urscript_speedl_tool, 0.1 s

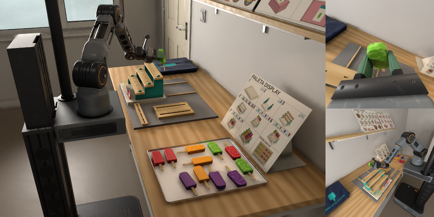R -21 522 1715, 89 26 38, 46 -48 -74, 39. Base. Camera 775, -1 45 89, 100 1 0

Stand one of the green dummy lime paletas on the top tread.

speedl(in_tool([0.138, -0.216, -0.085, -0.34, 0.02, 0.99]), a=5)
rq_move(176)
set_base([0.000, 0.000, 0.00])
